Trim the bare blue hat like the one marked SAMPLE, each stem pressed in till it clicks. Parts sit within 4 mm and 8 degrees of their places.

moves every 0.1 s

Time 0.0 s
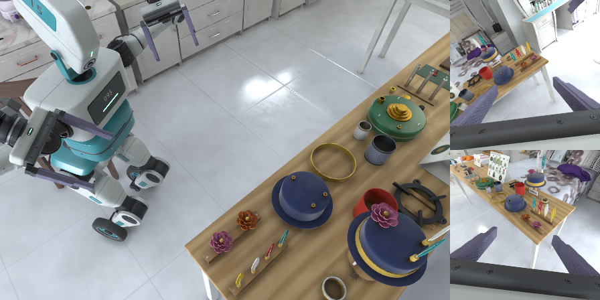C554 R425652353582557497486514402128e318662333 L461650461535549420407525474128e446673566

R500500500500500500460 L500500500500500500460
R496504495500500500460 L504504499500497501460
R489511487499501500460 L511511498499493502460
R486517481499501500460 L516515497499490503460
R487522481498501501460 L518517498499489503460
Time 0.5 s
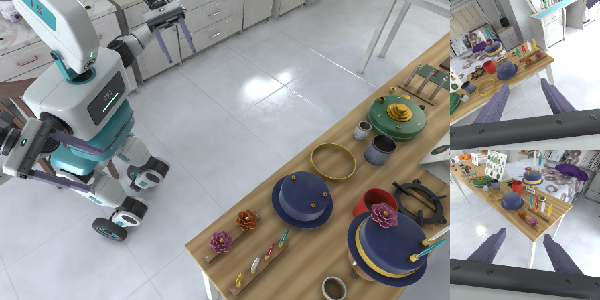C554 R420657347582557495485513402087e321673328 L466655461542549424409521463064e445674566

R490524482498501501460e551554475 L519517498498488503460
R499527488498502501460e554549483 L522520498498487504477
R514533498498503501472 L525523497498485505500
R522529507497503501500 L523522498499485505500
R520517510 L517517499499489503500
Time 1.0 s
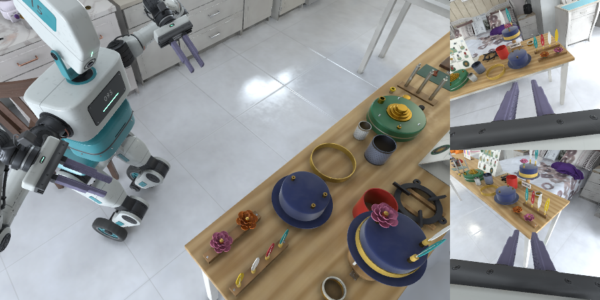C554 R425671346581557490482508402028e342695320 L478666459556551435420513441030e447675565

R516508510499501501500 L512512499499492502500
R515505511499501500500 L510511499499493502500
R515505511 L511510499499493502500
R517505512499501500500e447439524 L513512499499492502500
R522505515499501500500e463430529 L515515499499490503500
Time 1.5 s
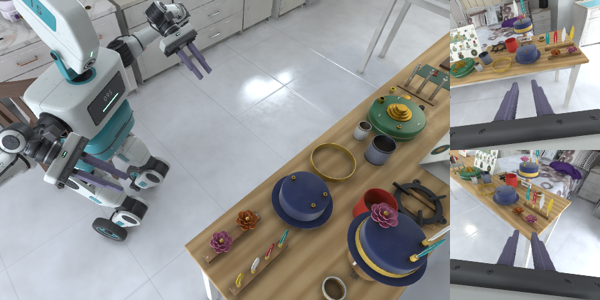C554 R434675351580558486479506402028e323675326 L484673458563552443430508429030e450675562

R527506519499501500500 L517517499499488504500
R532507521499501499500 L521520498499487504500
R536508525498501499500 L523524498498485504500
R539509529497501500500 L523523499498485504500
R540510530e545449526 L519519499499487504500
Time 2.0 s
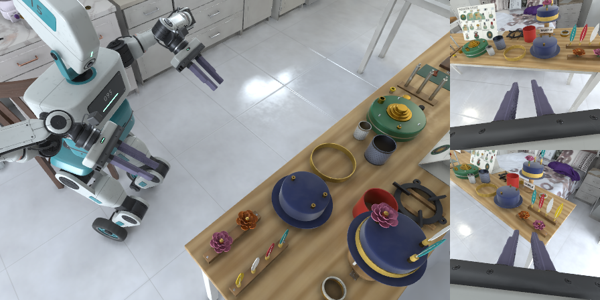C554 R453680364579558481476501403028e329639342 L496684458572556459450501413030e456676554

R536509526498500499500e548470514 L512512499499491503500
R528507520499500499500e541485506 L505505499
R519504514e528494502
R509501508500500499500e513499500
R502500502
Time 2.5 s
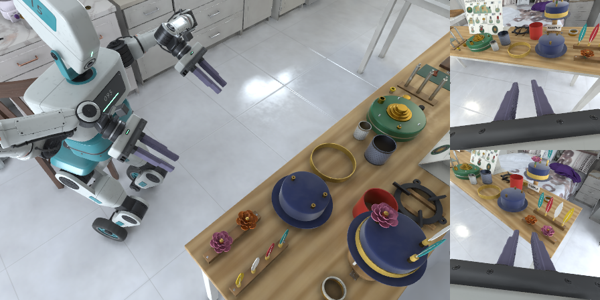C554 R464683372579557480475500403028e348629346 L498687457573558463455500411030e458676551

hold
hold
B501500502
B503500509
L500501500 B507500521
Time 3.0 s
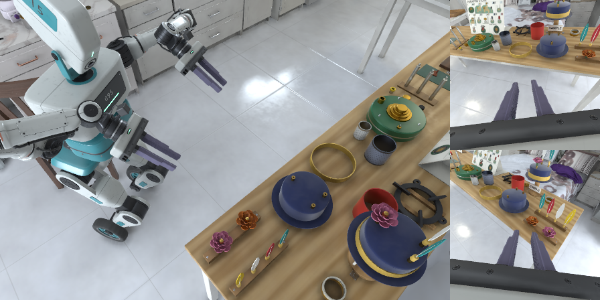C554 R466683373580557481477500403028e349630346 L499686459574557464456500410030e458676552

R501500501 B511500533
L501501501 B515501543
B518501552
R501500501 L500500501 B520501560
B523501567
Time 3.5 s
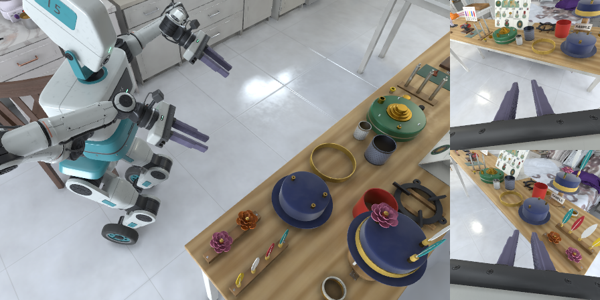C554 R486683390582557495493500400028e377629343 L504687480578557477472500404030e448677565

R500500501500499500500 L500500501 B525502572
B526502576
B526502577
R500500500 B526502577
B525502575
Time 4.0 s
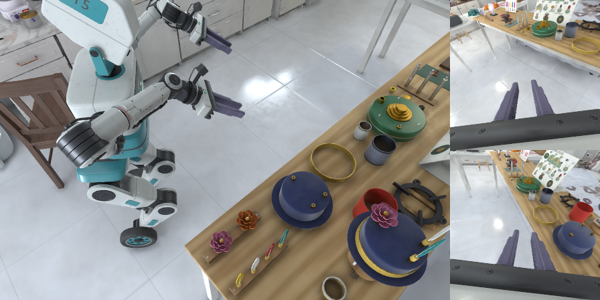C554 R517683430579557521526500403028e423630350 L506687521582557502503500400030e427677583

B524502572
B522501566
B520501559
B517501551
L500500499 B514501541
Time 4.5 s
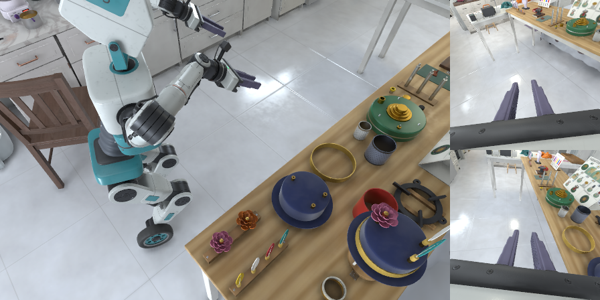C554 R530683463572557538547500412028e458630365 L498687550579558521525500403030e407677593

R499499499 B510500531
B506500520
R500500498 L500499499 B503500508
R500500498500501500500 B505500501
R500500499 L501500499 B512500499
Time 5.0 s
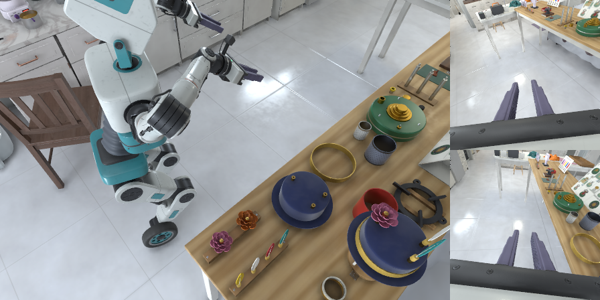C554 R532683470571557542551500414028e467630371 L496686556578557525530500405030e402677595

R501501501500500500500 B522500500
B532500500
B541500500
R501500500 B548500500
B554500500
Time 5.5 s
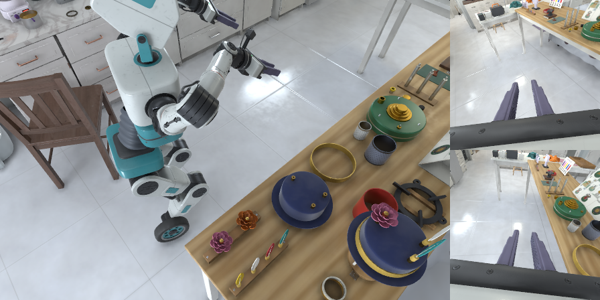C554 R551683480571557542551500414028e484630379 L516687565578557525530500405030e419676603

B560500499
B564500499
B567500499
B568500500
B568500500
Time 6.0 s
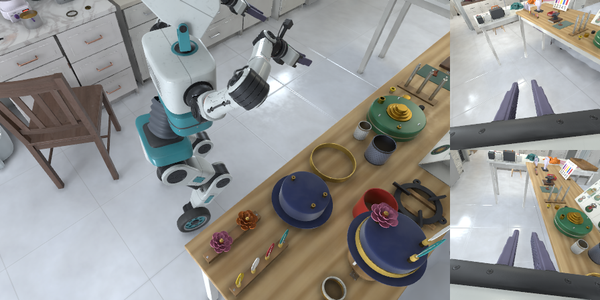C554 R584683495571557541550500414028e516630394 L549687580578558524530500405030e451676618

B567500499
B564500499
B560500500
B555500500
B548500499
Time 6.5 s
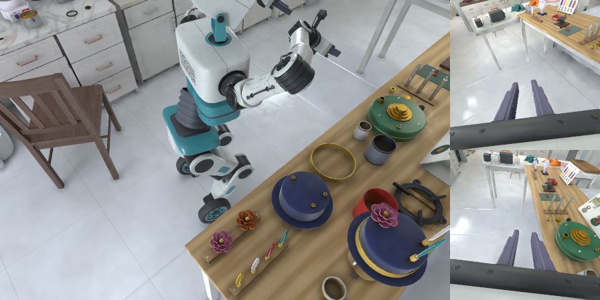C554 R614683509571557541550500414028e546630408 L579687594578558524530500405030e482676632

B541500499
B533500500
B524500500
B514500500
hold
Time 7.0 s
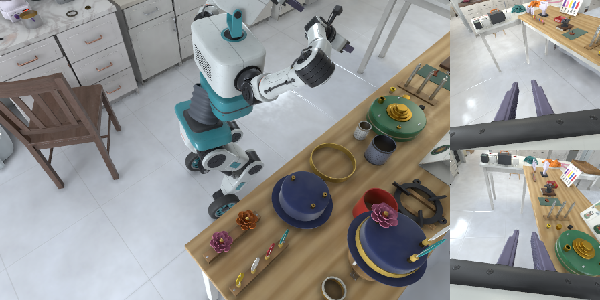C554 R627683515571557541550500414028e561630415 L592687600578558524530500405030e497676639

B500500495
B499500487
B500500479
B501500471
R500500499 B501500463
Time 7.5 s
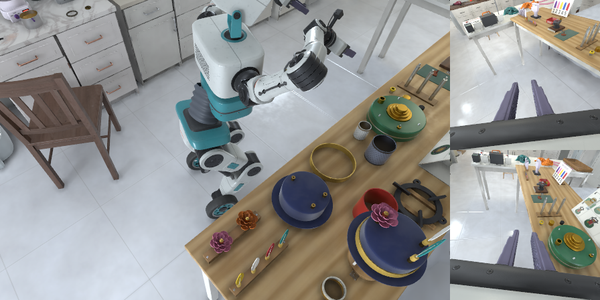C554 R626683505574557536544500410028e555630411 L598687593580557518523500403030e505677639

L501500499 B500500455
B500500448
B500500442
B501500437
R500500499 B501500432
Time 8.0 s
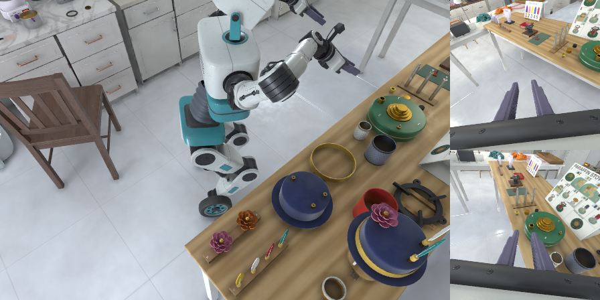C554 R623683476580557519523500403028e535630400 L615687568582558501501500400030e532676634

B500500427
B500500423
R499500500 B500500421
B500500419
L500500499 B500500418
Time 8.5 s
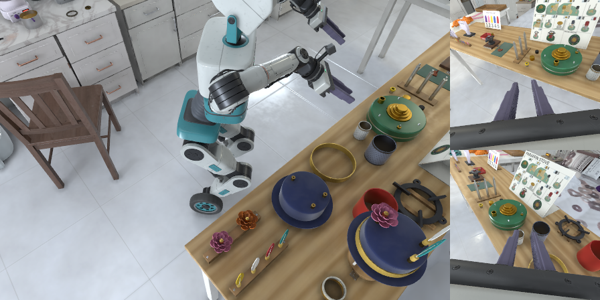C554 R609683438582557495494500400028e503630392 L628687529578558477472500404030e568676617

B500500418
L500500500 B500500419
B501500421
B501500423
B500500426
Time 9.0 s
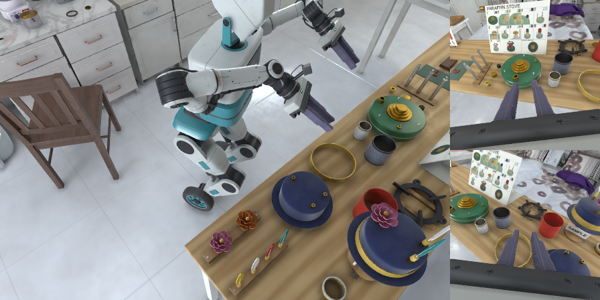C554 R587683409577557473467500406028e468630394 L629687491569558456447500415030e599676588

B500500431
B500500436
B500500441
B500500447
L500500501 B500500454
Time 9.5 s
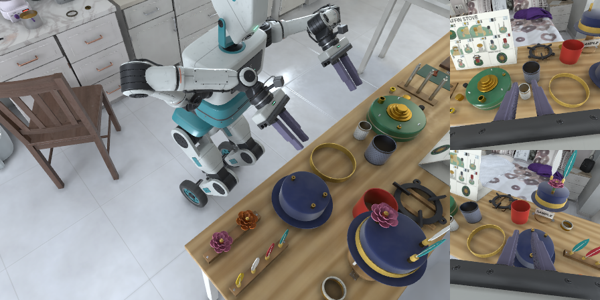C554 R559683389568557454444500417028e443630404 L621687457556558440427500432030e615676561

R501500500 B500500462
B500500470
B500500477
R501500501 L501500501 B500500485
hold
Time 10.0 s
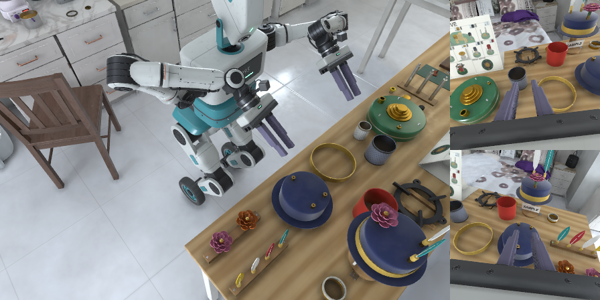C554 R549683383563557448436500423028e433630410 L617687446550558435421500439030e621677548

hold
hold
hold
L502509493500502500500
L504519485500505500500
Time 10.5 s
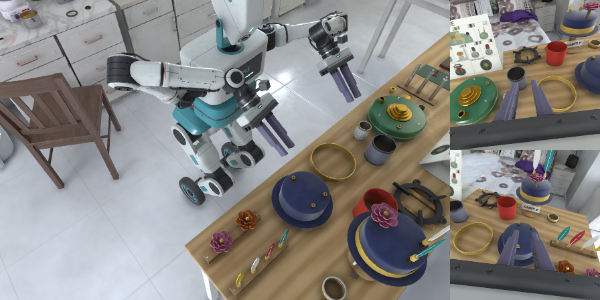C554 R549683384563557448437500423028e433630410 L617688445549557435420500440030e621677548

L506529478500507500500
L506534473500508500500
L507537471500510500500
L507538471500510500500
L508539472499510500500
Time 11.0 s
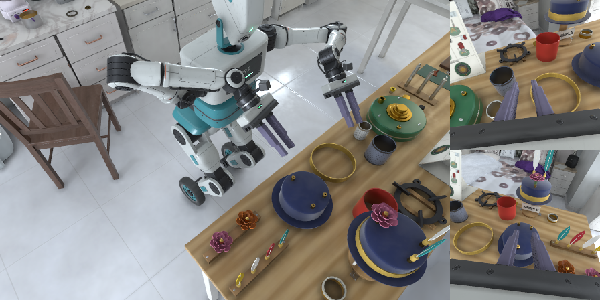C554 R549683384563557448437500423028e433630410 L621709429537558427411500454030e622688546

L507539472499509500500e500517495
L507539474499508500500e499515491
L507537477500506499500e499517489
L505532484e499515491
L503523490e499511493
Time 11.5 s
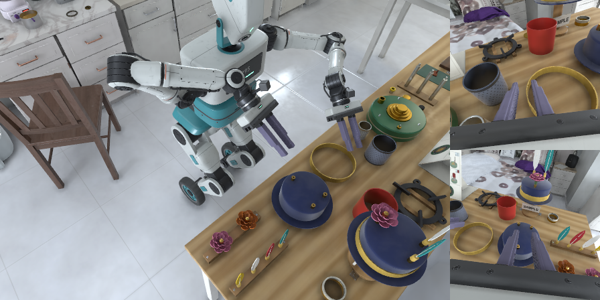C554 R549683384563557448436500423028e433629410 L624728417530558424407501464030e621697542

L502511495e500505498
hold
L500500500
hold
L500501500
L500505500
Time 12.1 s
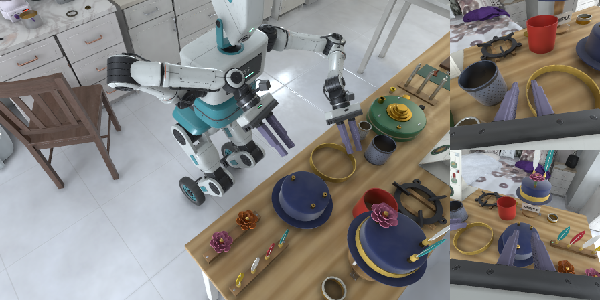C554 R549683384563557448437500423028e433630410 L625730417530557424407500464030e621698541

L499510500
L499513501
L500512500
L501506500
L500502500
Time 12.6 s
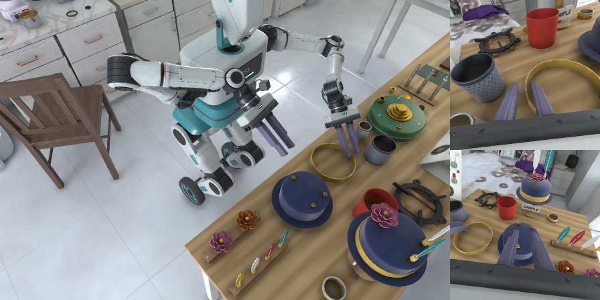C554 R549683384563557448437500423028e433630410 L625735417530558424407500464030e621701541

hold
hold
L500500500500500500470
hold
hold
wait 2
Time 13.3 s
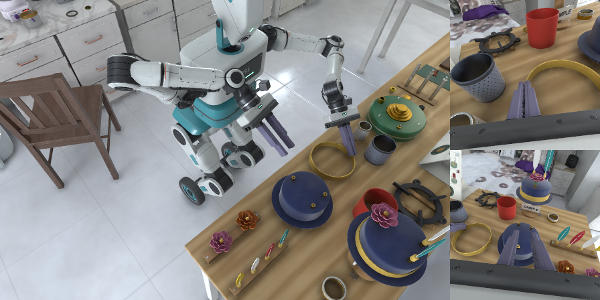C554 R549683384563557448437500423028e433630410 L625735417530558424407500464002e621701542

hold
R500501499 L500498500
R498506491501501500500e498508489 L499487499
R495512482502502500500e497517480 L498474497
R494516475503503499500e495519481 L493464492500499501500
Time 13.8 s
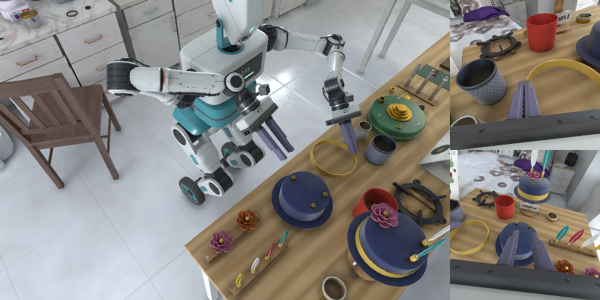C554 R548685380563558448435501424028e432634406 L624730416530557424407500464002e621699541

R493517472503503499500e495517486 L488457487
R493517471503503500500e495516488 L484455482500498500500
R492518472503503500500 L480458478
R493519472503504499500 L476464473500498500500
R494519472503504499500 L473468470499498500500
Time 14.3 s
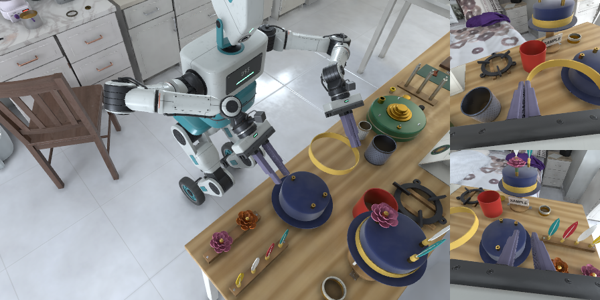C554 R544694366560560448432506427028e429643399 L616709408531558425408500462002e620688524

R495520473503504500500 L470474468499498500500e487479456
R496522475503503500500 L469479466500498500500
R497524476503503499500 L467487465500498500500
R498526478503503499500 L466496463499498500500
R501527482502503500500 L467506464499498499500
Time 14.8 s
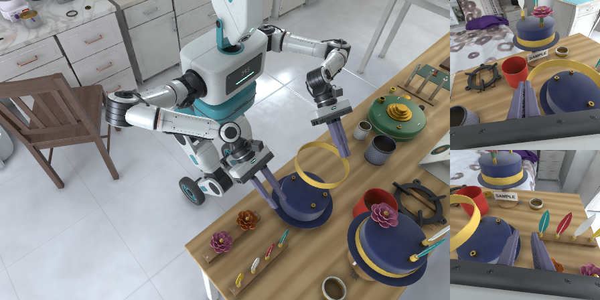C554 R542706352558563448427511433028e430649393 L599698389534558426409500458002e610680499

R504528486501502500500 L470514468
R507525495 L479519478
R508519502 L489519488
R506510505 L496512496
L499504499500500501500
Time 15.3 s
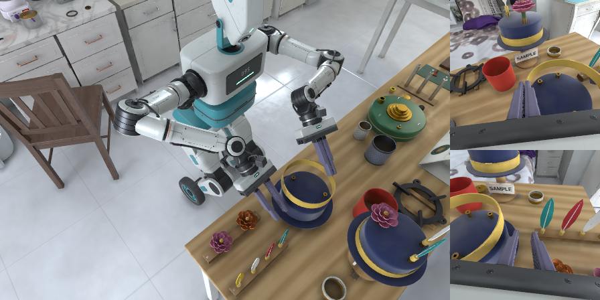C554 R545719348556564448426512434028e436652389 L587706377536557426410500456002e603683489

hold
hold
R502501501 L501506498501500498500
R504502502 L502512496502500496500
R504502502 L501516496502500497500
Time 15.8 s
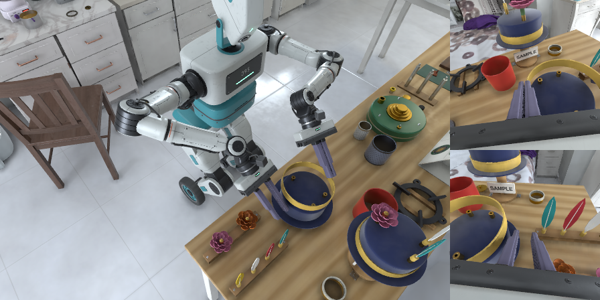C554 R546720349557564448426512434028e437651389 L588708376537558427410502456002e602684487

R504502503 L500516498501500498500
R505501504 L500516499
R506501505 L500514500
R507500506 L500508500
R507500507
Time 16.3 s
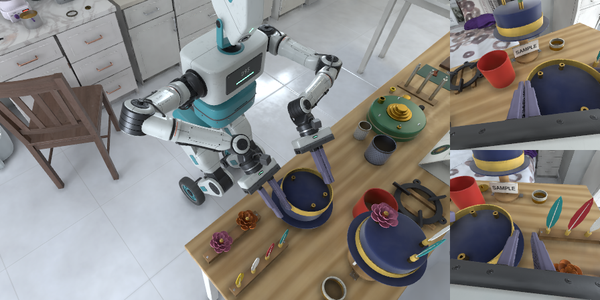C554 R548721351556564447425512435027e441650388 L588716375539557428410505456002e602687487

hold
R504499505501499499500
hold
hold
L497500499500500501513
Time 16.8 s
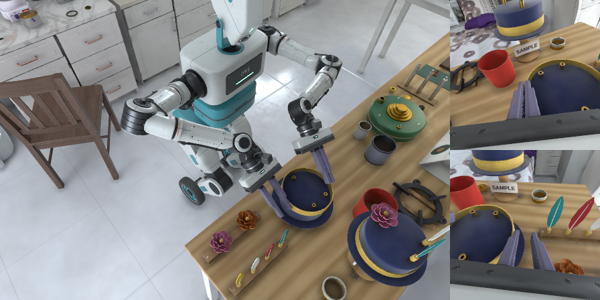C554 R549721351555564446424512436027e442650388 L589716375539558428411506456002e602687487

hold
hold
hold
hold
hold
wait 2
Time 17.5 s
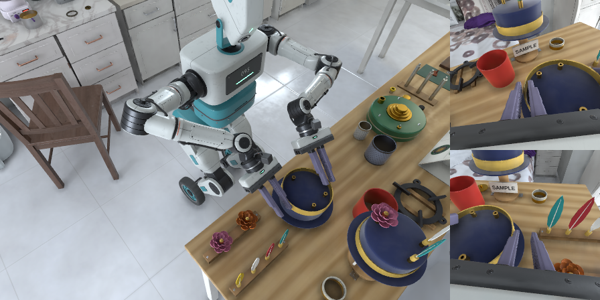C554 R549721351555564447424512436027e442650388 L588716375539558428410505456015e601687487

R504499504 L500498500
L501490501
R504500504 L502481503
R504505504 L505476508
R504511504 L508475513
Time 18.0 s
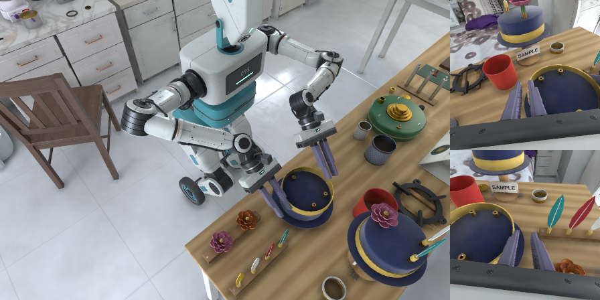C554 R549722351555564446424512436027e442650388 L589708377539558428410505456015e602684488

R504515504 L511476516
R503516504 L512477517
R503515504 L510481516
R503516504 L508485512e506490510
R503516504 L505492506e504493507
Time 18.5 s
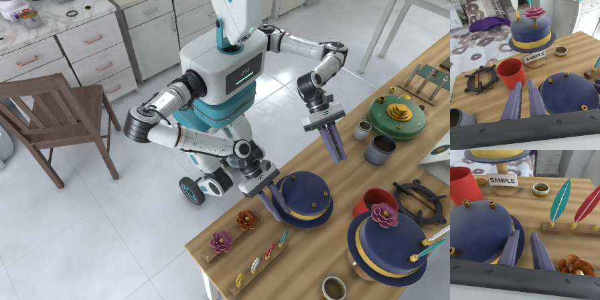C554 R549729351556564447425512435027e443654385 L594698385539558428410505456015e607678494

R503514504
R504509504
hold
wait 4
L501501501
hold
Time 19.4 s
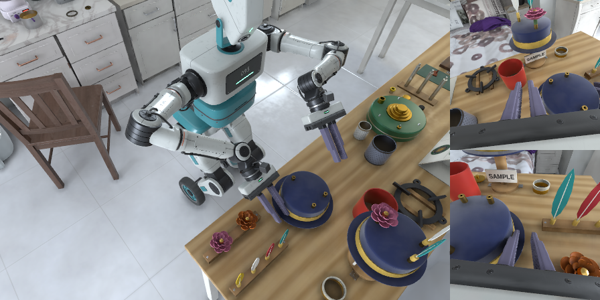C554 R549733351556564447424512436027e444656384 L594697385539558428411505456015e607677495

hold
L501500500
hold
R499498502 L505500504500501500500
R490492499 L512501511499503501500
R480484492499499500500 L520501520499504501500
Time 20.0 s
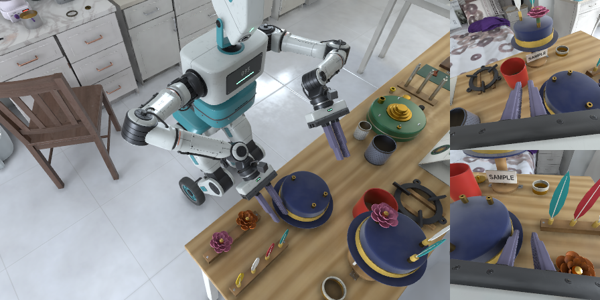C554 R547731351556564447425512435028e441656385 L597698387537558427410504457015e610678498

R473478482498499501500 L526501526499505502500
R469478475497499501500e463502514 L529502529499506502500
R467481471496499501500 L531501530499506502500
R466487469496499501500 L527501526499505502500
R466495466496499502500 L521500520500504501500
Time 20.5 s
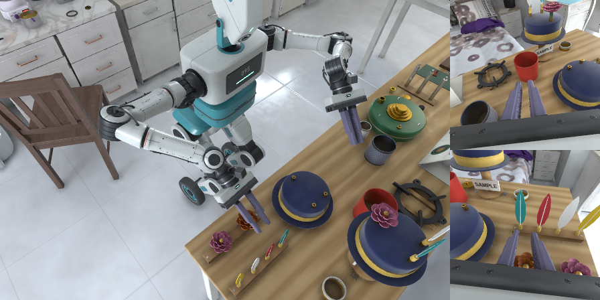C554 R530721338557561445427507432028e421661392 L612698402528557423406500467015e620684520

R467503464496499502500e477520508 L513501512
R470507463496499502500e483517506 L506500505500501500500
R478513462496499502500e495511500
R491519462497499501500e510502492
R502521467498500501500e520496487
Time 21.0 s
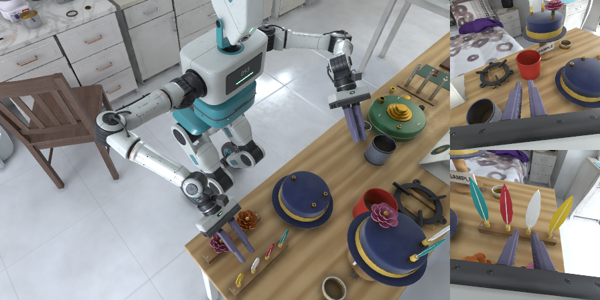C554 R518728316557559443428501430028e416668393 L615698406526557422405500469015e621685525

R509518477e524494486
R512513485 L500500500
R512510490
R508506494
R503503498
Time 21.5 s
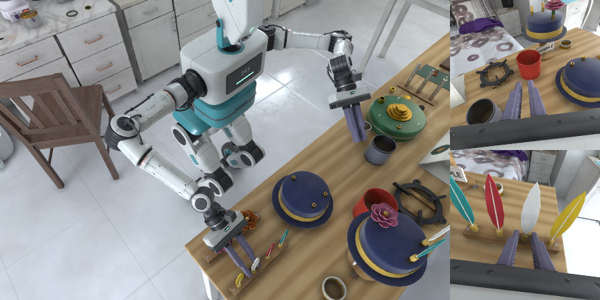C554 R522734309556559442428500431028e426665387 L615698405526557422405500469015e621685525

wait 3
R500499500500500500472
hold
R500500500
hold
hold
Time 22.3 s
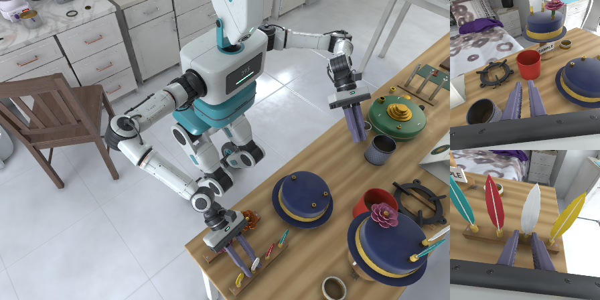C554 R522733309556559442428500431028e426665387 L615698405526557422405500469015e621685525

hold
hold
hold
hold
hold
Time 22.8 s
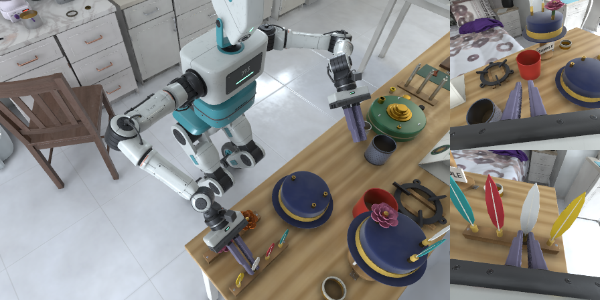C554 R522733309556559442428500431011e426665387 L615698406526557422405500469015e621685525

R500498500
R500488500
R500476502
R496470514
R496469527e479494515
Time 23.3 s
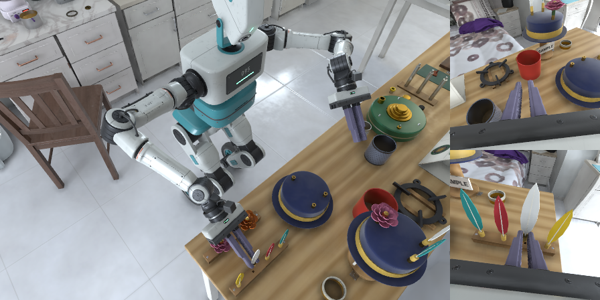C554 R522725312556559442428500431011e424662390 L615698405526557422405500469015e621685525

R508475534e489493510
R523482535e505487503
R533487534e518484497
R537490533500499500500e525480496
R539490533
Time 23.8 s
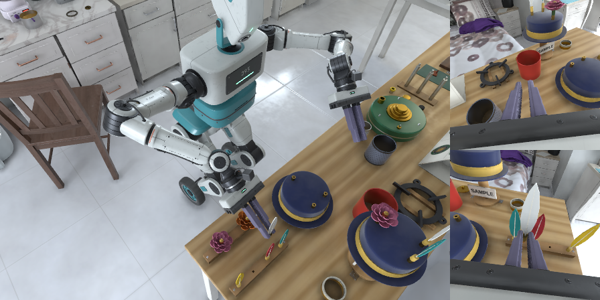C554 R536714332556559442428500430011e427654391 L615698405526557422405500469015e621685525

R539489533
R538490532
R538490532
R539490532e536485500
R538489533e534496496
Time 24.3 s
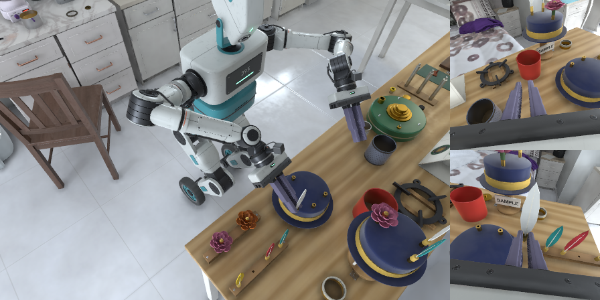C554 R557709350556559442428500430011e447644391 L615698406526557422405500469015e621685525

R538489532e533505492
R538490531e534509491
R539494527e538507495
R539499522e540502501
R534504514e534508499
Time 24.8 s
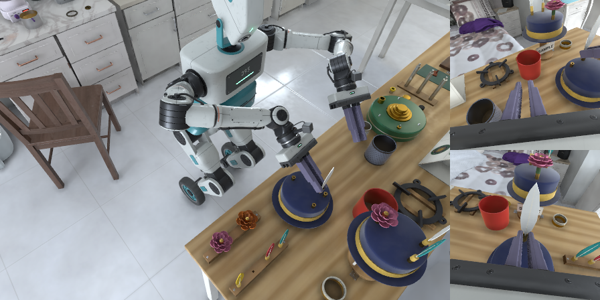C554 R578706364556559442428500430011e467646388 L615698406526557422405500469015e621685525

R525507506e523519492
R512506501e510518491
hold
R500499500
hold
hold
